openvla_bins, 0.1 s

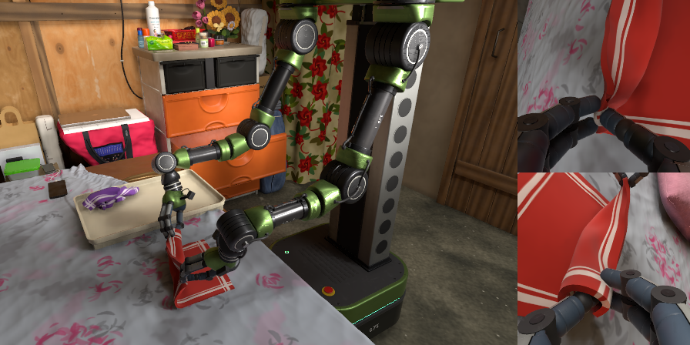R -276 192 1123, 2 86 -52, -48 -44 -76, 0, tips 0 -5 145, 12 5 146, -12 5 146. L -186 277 948, -79 49 36, 60 49 63, 0, tips 0 5 144, 12 -11 146, -12 -12 147. Base. Camera 1192, 0 -91 -41

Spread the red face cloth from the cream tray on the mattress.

133 129 132 128 129 127 0 128 128 128 128 128 128 128 128 128 133 129 132 130 128 127 0 128 128 128 128 128 128 128 128 128 128 128 128
